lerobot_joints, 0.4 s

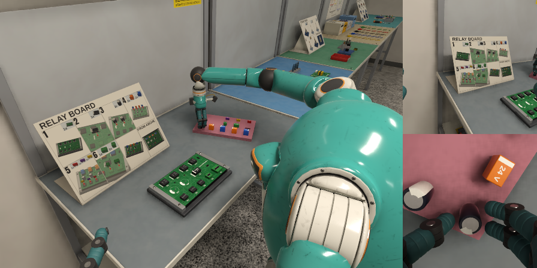R joints 70 57 -53 64 81 -91 -113, 559 -364 42, -4 2 -100, -67 74 4, 30, tips 0 -24 146, 12 23 147, -12 23 146. L joints 7 46 63 107 -65 86 -123, 349 479 326, 76 -64 -7, -64 -77 6, 126, tips 0 75 145, 12 -74 147, -12 -74 147. Torso joints 479. Base. Camera 61 555 664, 40 -74 -55, -88 -47 -1
{"right_j1.pos": 70.3, "right_j2.pos": 57.1, "right_j3.pos": -53.4, "right_j4.pos": 64.1, "right_j5.pos": 81.2, "right_j6.pos": -91.4, "right_j7.pos": -112.8, "right_grip.pos": 24, "right_thumb_x.pos": 0.0, "right_thumb_y.pos": -23.9, "right_thumb_z.pos": 145.6, "right_index_x.pos": 11.5, "right_index_y.pos": 22.9, "right_index_z.pos": 146.5, "right_middle_x.pos": -11.5, "right_middle_y.pos": 22.8, "right_middle_z.pos": 146.2, "left_j1.pos": 6.6, "left_j2.pos": 46.4, "left_j3.pos": 63.4, "left_j4.pos": 106.7, "left_j5.pos": -65.2, "left_j6.pos": 85.8, "left_j7.pos": -123.2, "left_grip.pos": 100, "left_thumb_x.pos": 0.0, "left_thumb_y.pos": 75.1, "left_thumb_z.pos": 145.4, "left_index_x.pos": 11.5, "left_index_y.pos": -74.1, "left_index_z.pos": 146.5, "left_middle_x.pos": -11.5, "left_middle_y.pos": -74.1, "left_middle_z.pos": 146.5, "t1.pos": 479.4, "forward.pos": 0.0, "left.pos": 0.0, "turn_left.pos": 0.0}

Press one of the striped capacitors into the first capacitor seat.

{"right_j1.pos": 70.3, "right_j2.pos": 57.1, "right_j3.pos": -53.4, "right_j4.pos": 64.0, "right_j5.pos": 81.2, "right_j6.pos": -91.4, "right_j7.pos": -112.8, "right_grip.pos": 13, "right_thumb_x.pos": 0.0, "right_thumb_y.pos": -16.0, "right_thumb_z.pos": 145.6, "right_index_x.pos": 11.5, "right_index_y.pos": 15.3, "right_index_z.pos": 146.5, "right_middle_x.pos": -11.5, "right_middle_y.pos": 16.8, "right_middle_z.pos": 146.2, "left_j1.pos": 6.6, "left_j2.pos": 46.4, "left_j3.pos": 63.3, "left_j4.pos": 106.7, "left_j5.pos": -65.3, "left_j6.pos": 85.8, "left_j7.pos": -123.2, "left_grip.pos": 100, "left_thumb_x.pos": 0.0, "left_thumb_y.pos": 75.2, "left_thumb_z.pos": 145.4, "left_index_x.pos": 11.5, "left_index_y.pos": -74.1, "left_index_z.pos": 146.5, "left_middle_x.pos": -11.5, "left_middle_y.pos": -74.1, "left_middle_z.pos": 146.5, "t1.pos": 479.4, "forward.pos": -0.2, "left.pos": -0.1, "turn_left.pos": 0.0}
